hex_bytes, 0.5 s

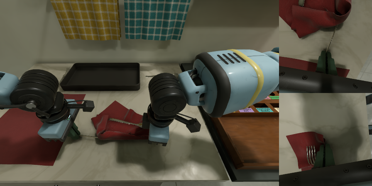R 51 391 180, -2 100 0, -13 0 -99, 2. L -218 387 188, 1 100 0, -2 0 -100, 3. Base. Head 0 45. Camera 1208, 0 71 71, 100 0 0

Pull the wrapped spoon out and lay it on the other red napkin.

800800800800800800F757637FD7FD800800800F77800800800800800
